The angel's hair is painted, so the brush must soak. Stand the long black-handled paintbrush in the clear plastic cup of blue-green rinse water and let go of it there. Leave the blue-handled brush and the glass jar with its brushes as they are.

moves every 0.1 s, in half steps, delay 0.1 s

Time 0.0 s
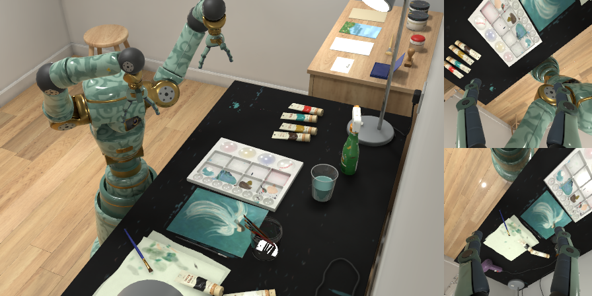C539 R435702527500600500593500537083t500451596i500549597e376678539 L487690579499600500407499464083t500550596i500451597e472679632

R496498501 L496498501
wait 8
L499500502t500499500i500501500
L501508502492500500500t500491499i500511497
L502516501484498503500t500488496i500512496
L504524501479496506500t500489494i500512493
L506534500473496508500t500491492i500512490
L510552497463494509500t500487491i500511491
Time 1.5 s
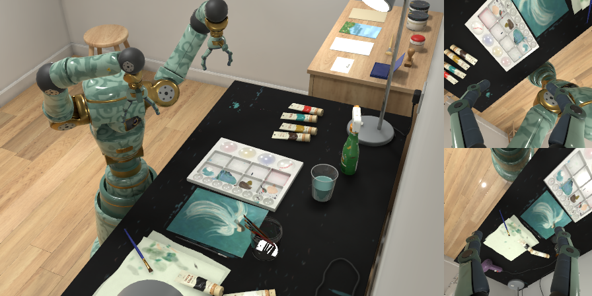C539 R435702527500600500593500537083t500451596i500549597e376678539 L488694579497599490408494462064t500538593i500463594e475683636

L512570492453492511500t500489493i500510494
L511584482450490514500t500492496i500510497e547608549
L508590471451490516500t500492498i500510499e533606542
L502590458457490517500t500486498i500506499
R496500501 L495590447463488515500t500481495i500511495
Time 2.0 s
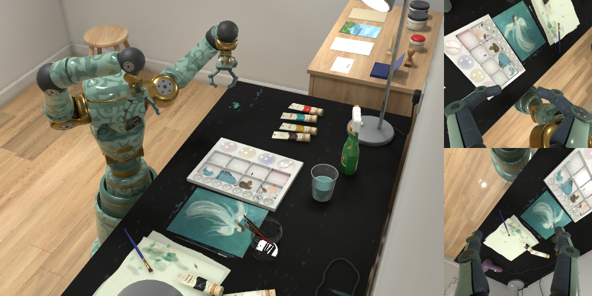C539 R435702527500600500593500537083t500450596i500549597e376678539 L491711575489588455412470463036t500525585i500478585e486707649

L490584436471488515500t500494500i500505500
L486576429479488514500t500503501i500504501
L482568422491488513500t500506503
L476562417499488511500t500502501
L472556412507490508500t500496497i500510495
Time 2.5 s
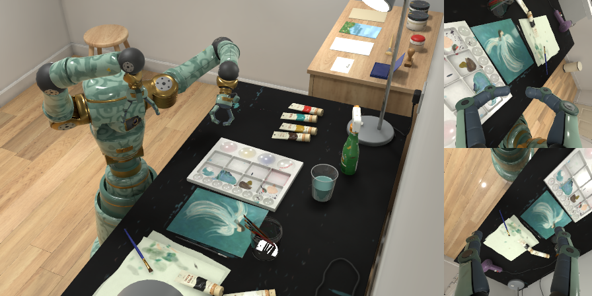C539 R435702527500600500593500537083t500450596i500549597e376678539 L488735555484571431423447464017t500514584i500487584e491716647

L468552411510490507500t500499500i500501500
L471546413514488506500i500499501e560634356
L471540415518486505500t500501502e531636341
L466540412524488503500e503600337
L461542409528488502500e485562346
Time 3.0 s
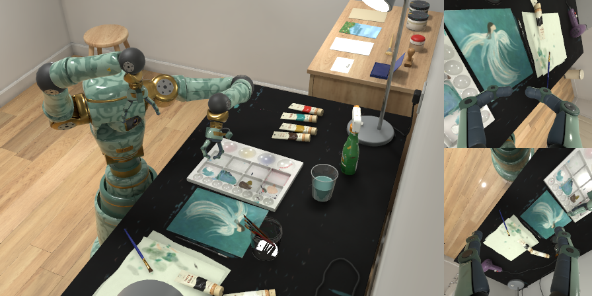C539 R435702527500600500593500537083t500450596i500549597e376677539 L481749532486577438431447450014t500513584i500489584e506740614

L459544408532488501500e471532356
L459546410533486499500
L460550412536486496500
L460556414539484497500
L464562419541482497500
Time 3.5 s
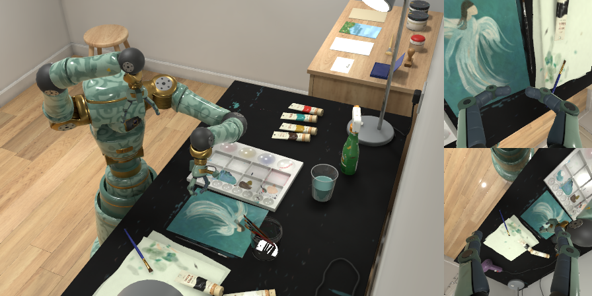C539 R435702527500600500593500537083t500450596i500549597e376678539 L472763507492592462439466429015t500513585i500488585e497749576

L469568428540482495500
L474568447536482494500
L482566466528484496500
L491550482518488497500
L496532493510490497500
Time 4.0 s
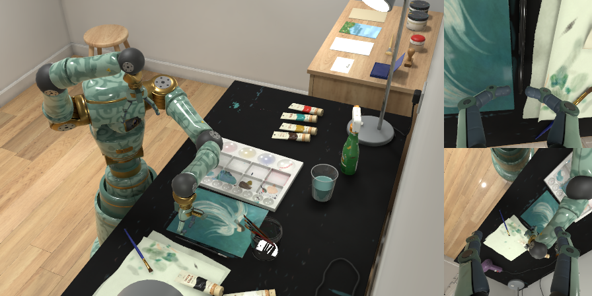C539 R435702527500600500593500537083t500450596i500549597e376678539 L464781490499600495451495413015t500513585i500488585e478749554

L498516501
hold
hold
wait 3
L499496502
L497496503
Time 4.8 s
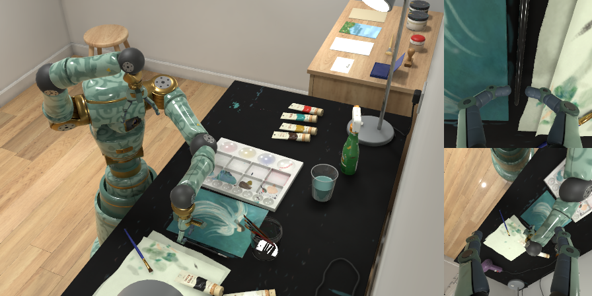C539 R435702527500600500593500537083t500450596i500549597e376678539 L464786489500600500455500411015t500513585i500488585e475749552

hold
hold
hold
L497500503
L495504504
L495508504502500499500
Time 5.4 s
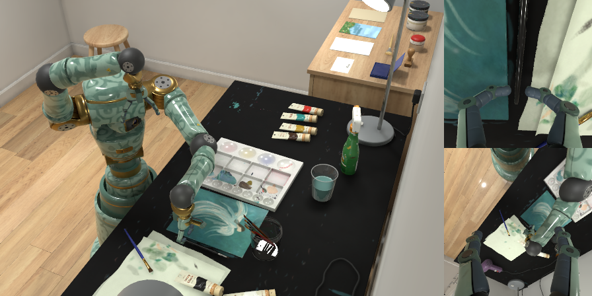C539 R435702527500600500593500537083t500450596i500549597e376678539 L464786489500600500455500411015t500513585i500488585e475749552

L494510502
L494510502
L497508503
L497508503
L499510502
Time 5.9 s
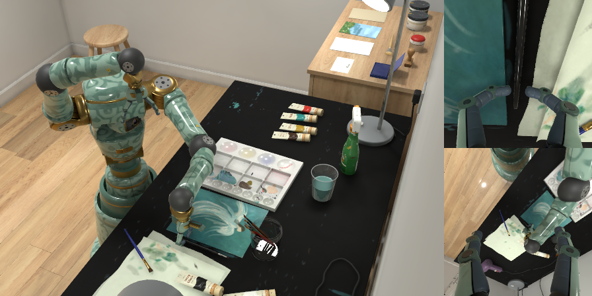C539 R435702527500600500593500537083t500450596i500549597e376678539 L463788490500600501455501411015t500513585i500488585e474751552

L499510502
L499510502
L499510502
L499496502i500499502
Li500498503
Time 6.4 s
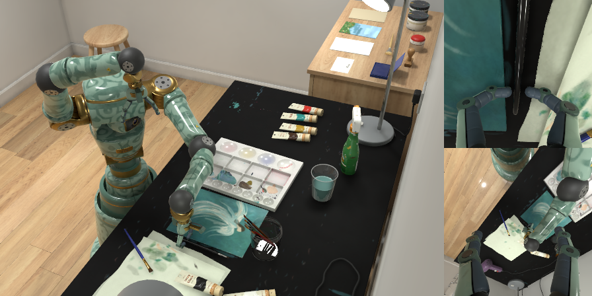C539 R435702527500600500593500537083t500450596i500549597e376678539 L463791490500600500455501411014t500513585i500488582e474752552

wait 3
L499500502
Lt500495500i500504501
hold
Lt500495500i500504501
Lt500496500i500505500
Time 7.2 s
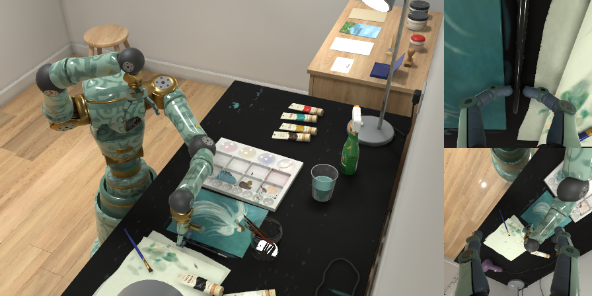C539 R435702527500600500593500537083t500450596i500549597e376678539 L463790490500600501455501411009t500510585i500490585e474751552

Li500505500
Lt500497500i500505500
Lt500500498i500503498
Lt500498497i500506496
hold
L497500503t500496498
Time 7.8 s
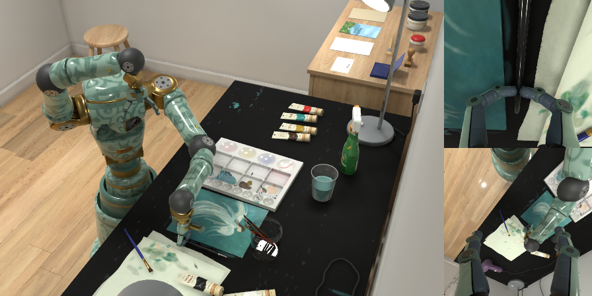C539 R435702527500600500593500537083t500450596i500549597e376678539 L463790490500600501455501411003t500507584i500494584e474751552

L497502503
L499502502
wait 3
L499500502
hold
hold
L497496503
L493492506
L490478509
L485462513501498502500
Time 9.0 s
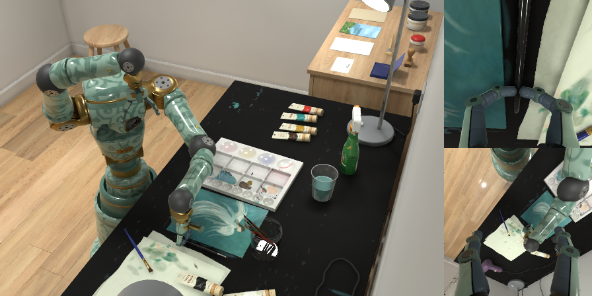C539 R435702527500600500593500537083t500450596i500549597e376678539 L462790490500600501455501411003t500507584i500493584e474751552

L487442520502490508500
L493428525506478515500
L504426528509468524500e526464509
L512432528509462531500e534462517
L525436528507458531500e541464526
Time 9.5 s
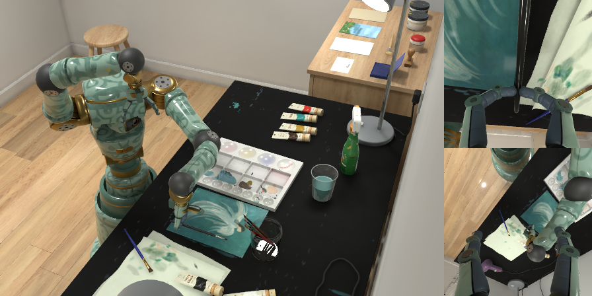C539 R435702527500600500593500537083t500450596i500549597e376677539 L460775495489599504469500405003t500507584i500493584e479746554

L534440530505458532500e545466535
L541440532502458535500e548472542
L547442534500458535500
L556444536497458534500
L563446536495458533500
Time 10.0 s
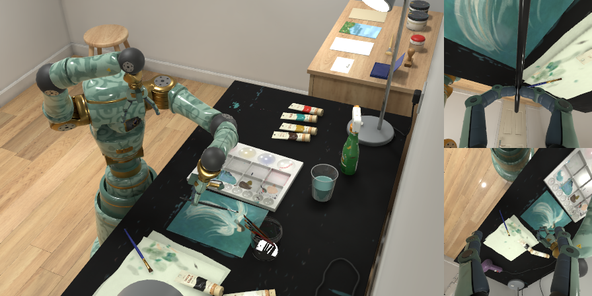C539 R435702527500600500593500537083t500450596i500549597e376678539 L470758503458591497508500400003t500507584i500493584e492739565

L567448539492458531500
L572450540488458531500
L578452540486458529500
L581454541486458529500
L583456541481458528500
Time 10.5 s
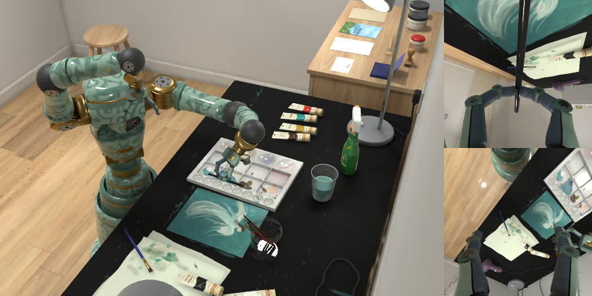C539 R435702527500600500593500537083t500450596i500549597e376678539 L489744512439573469546500411003t500507584i500493584e502739582

L587460541479458527500
L589464543478458523500
L589466543477458521500
L589468543475458520500
L589470543472458519500
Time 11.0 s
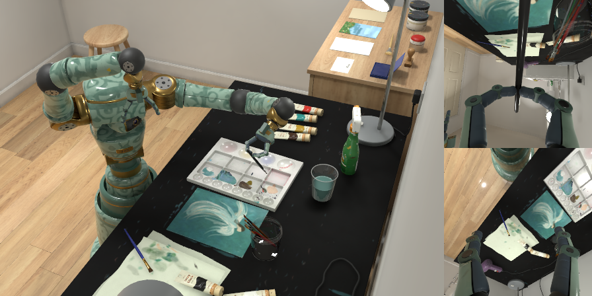C539 R435702527500600500593500537083t500450596i500549597e376678539 L514734523444548433577500436003t500507584i500493584e506739601

L589474543471458517500
L589478543468458513500
L585480542467458509500
L583484541469458509500t500497499i500507496
L578488538469458507500
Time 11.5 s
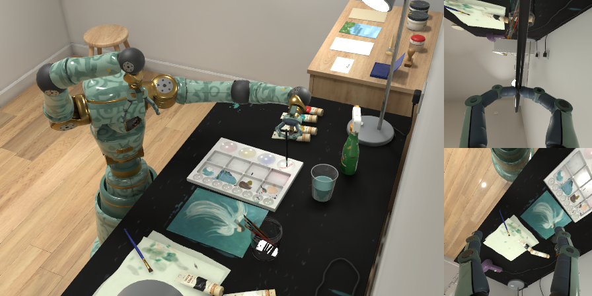C539 R435702527500600500593500537083t500450596i500549597e376678539 L540727533471518406596500471003t500507584i500493584e506738614

L573492535466458504500
L568494534465458500500
L561498532468460499500e496522509
L548500528472466498500e497528503
L534504523476472497500
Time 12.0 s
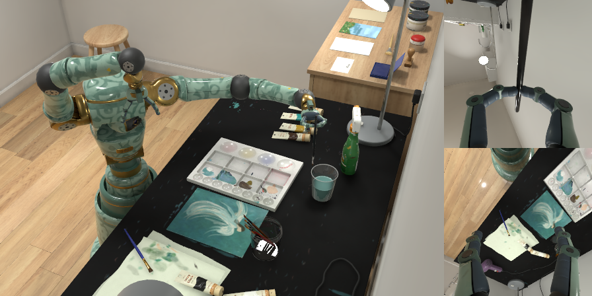C539 R435702527500600500593500537083t500450596i500549597e376678539 L561724543510487401600500510002t500508585i500495584e505739621

L521502515484480496500t500496496i500505497
L509502510491486498500
hold
L497498503
hold
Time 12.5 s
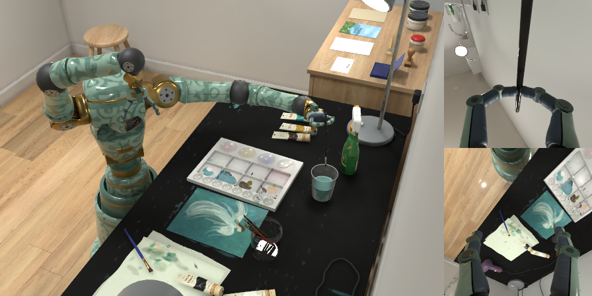C539 R435702527500600500593500537083t500450596i500549597e376678539 L568725546526475407596500527002t500508585i500495584e504744622

hold
hold
hold
L492498502
L490498503
hold
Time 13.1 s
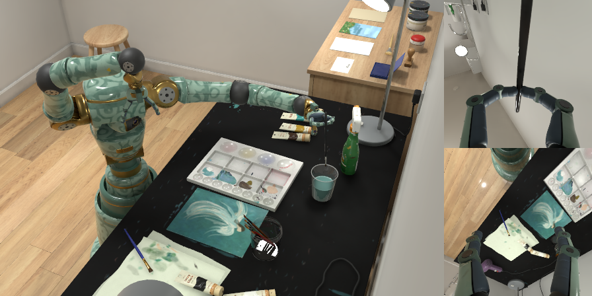C539 R435702527500600500593500537083t500450596i500549597e376678539 L568725546526475407596500527002t500508585i500495584e504744622

hold
hold
L493504504
L492514502
L492530500498500499500
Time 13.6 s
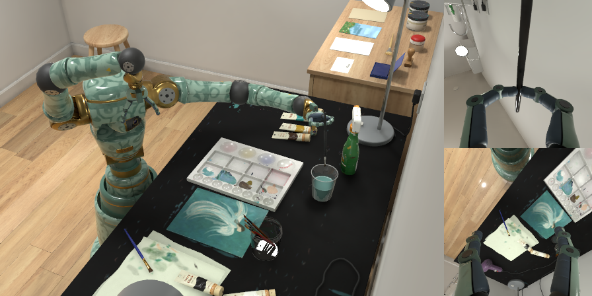C539 R435702527500600500593500537083t500450596i500549597e376678539 L567726546526475407596500526002t500508585i500495584e504744622

L492544500
L494560502
L494570502
L494570502t500495497i500504498
L494564502
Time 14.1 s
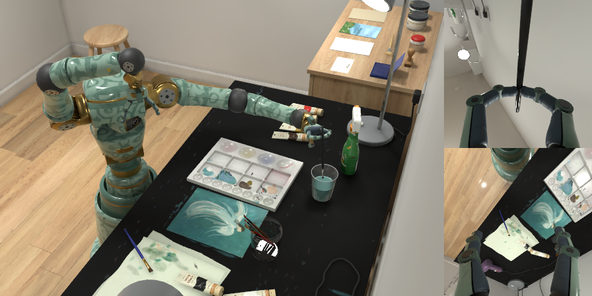C539 R435702527500600500593500537083t500450596i500549597e376678539 L566740546526474407596500527002t500508585i500495584e502753621

L494552502
L496538501
L496522501
L496512501
hold
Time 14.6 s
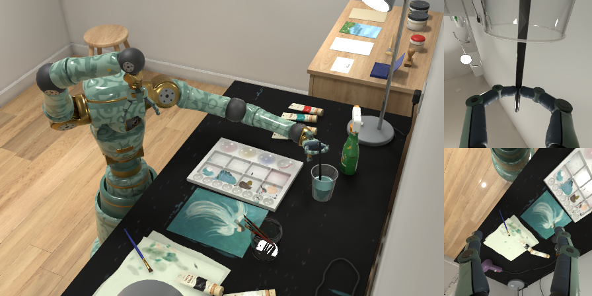C539 R435702527500600500593500537083t500450596i500549597e376678539 L566753546526473407596500527002t500507584i500494585e500760617

hold
hold
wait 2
L498496501t500497497i500506496
hold
hold
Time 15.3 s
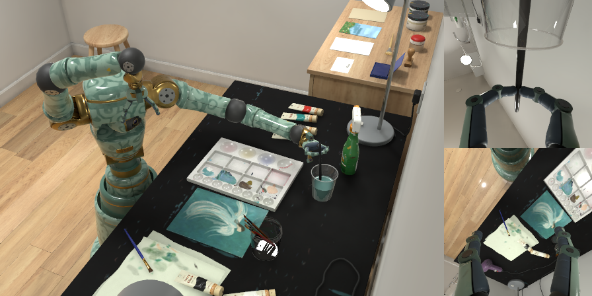C539 R435702527500600500593500537083t500450596i500549597e376678539 L567754545526474407596500527002t500507584i500494585e500760617

hold
Lt500498499i500503499
Lt500499500i500500501
Lt500502500i500498500
Lt500505500i500495500
Lt500511500i500489500
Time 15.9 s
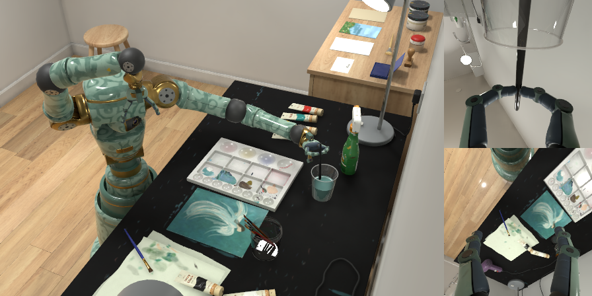C539 R435702527500600500593500537083t500450596i500549597e376678539 L567754545526474407596500527004t500508584i500493585e500760617

Lt500519500i500480500
Li500483500
hold
hold
hold
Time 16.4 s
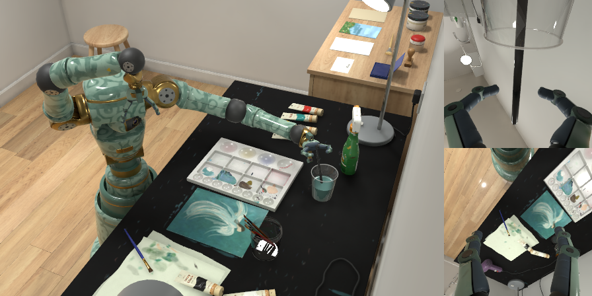C539 R435702527500600500593500537083t500450596i500549597e376678539 L567754545526474407596500527042t500527584i500474585e500760617

hold
hold
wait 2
L495498506
L493498512
L490498524
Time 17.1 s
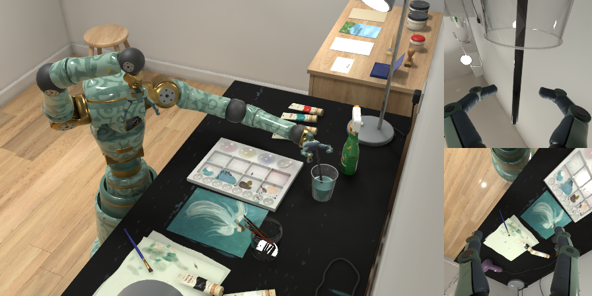C539 R435702527500600500593500537083t500450596i500549597e376678539 L567754546526474407596500527044t500528584i500473585e500760617

L486498537
L482494551
L479486562
L479480562
L482476553
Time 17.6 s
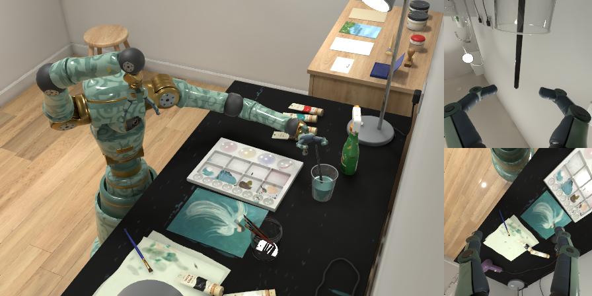C539 R435702527500600500593500537083t500450596i500549597e376678539 L563753557526474407596500527044t500528584i500473585e497760628

L486478539
L490484524
L493490512
hold
L497496503
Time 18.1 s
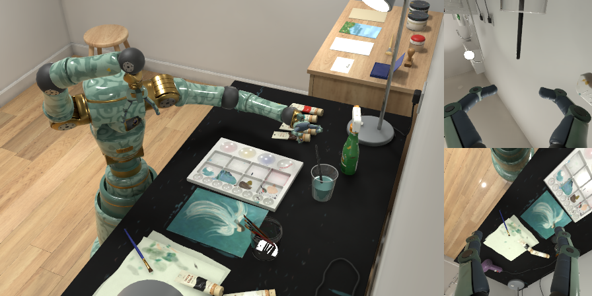C539 R435702527500600500593500537083t500450596i500549597e376678539 L561749566526474407596500527044t500528584i500473585e494759636

hold
hold
L496498501
hold
hold
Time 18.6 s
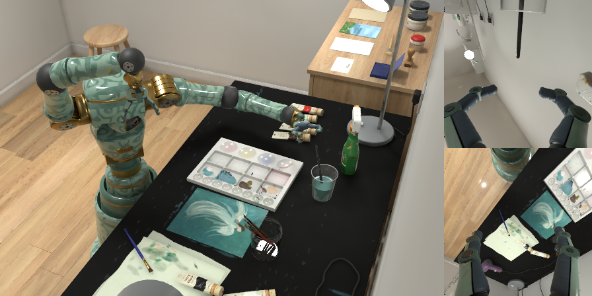C539 R435702527500600500593500537083t500450596i500549597e376678539 L561749566526474407596500527044t500528584i500473585e494759637

hold
hold
hold
hold
hold
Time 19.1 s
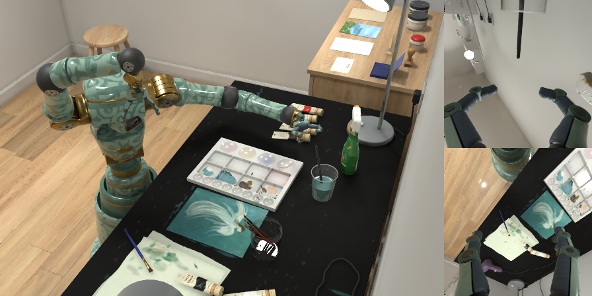C539 R435702527500600500593500537083t500450596i500549597e376678539 L561749566526474407596500527044t500528584i500473585e494759637

done
